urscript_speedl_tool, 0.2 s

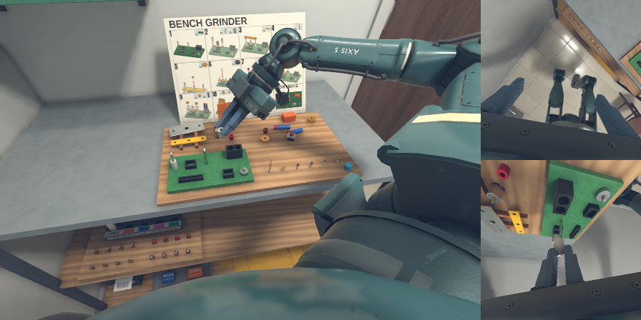R -38 312 409, -63 73 -27, 54 17 -82, 12. L -360 102 68, 0 100 0, 76 0 65, 110. Base. Head -40 46. Camera 442, 0 72 70, 100 0 0

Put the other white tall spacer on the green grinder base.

speedl(in_tool([-0.080, -0.016, 0.093, -0.16, -0.39, 0.52]), a=5) # right
rq_move(255) # right
speedl(in_tool([0.000, 0.000, 0.000, 0.00, 0.00, 0.00]), a=5) # left
rq_move(0) # left
set_base([0.000, 0.000, 0.00])
set_head([0.00, 0.00])
